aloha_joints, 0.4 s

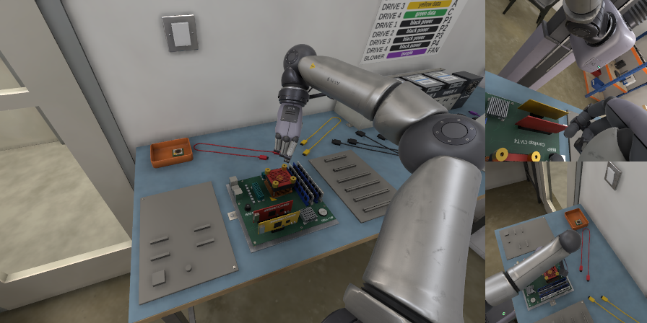R joints 146 56 34 73 149 115 58, 403 -329 148, 0 0 -100, -68 73 0, 13, tips 14 21 90, 14 57 92, 6 37 62, -9 34 55. Torso joints 653. Base. Head -30 42. Camera 123 -45 477, 64 -37 -67, -50 -87 0
[2.547, 0.970, 0.585, 1.279, 2.600, 2.007, 1.017, 0.16, 0.014, 0.021, 0.090, 0.014, 0.057, 0.092, 0.006, 0.037, 0.062, -0.009, 0.034, 0.055, 0.653, 0.000, 0.000, 0.000, -0.525, 0.732]

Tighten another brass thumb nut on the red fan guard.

[2.627, 0.791, 0.323, 1.250, 2.716, 2.012, 0.733, 0.16, 0.014, 0.021, 0.090, 0.014, 0.058, 0.092, 0.006, 0.037, 0.062, -0.009, 0.034, 0.055, 0.653, 0.000, 0.000, 0.000, -0.527, 0.732]
